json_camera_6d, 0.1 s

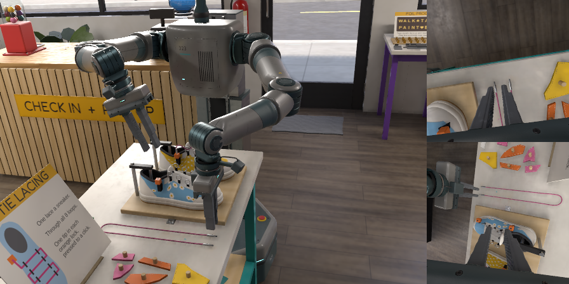R -180 8 1184, 40 86 31, -88 26 40, 28. L -4 223 1142, 5 90 44, -28 43 -86, 17. Base. Camera 1574, -6 -90 -43
{"right": {"position": [-0.180, 0.008, 1.184], "rotation": [-0.259, 0.432, -0.864, -0.880, 0.263, 0.395], "gripper": 0.028}, "left": {"position": [-0.004, 0.223, 1.142], "rotation": [0.960, 0.077, -0.271, -0.276, 0.435, -0.857], "gripper": 0.017}, "base": [0.000, 0.000, 0.000]}

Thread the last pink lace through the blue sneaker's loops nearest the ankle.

{"right": {"position": [-0.180, 0.009, 1.184], "rotation": [-0.259, 0.432, -0.864, -0.880, 0.263, 0.395], "gripper": 0.028}, "left": {"position": [-0.003, 0.236, 1.153], "rotation": [0.953, 0.079, -0.294, -0.298, 0.433, -0.851], "gripper": 0.017}, "base": [0.000, 0.000, -0.001]}
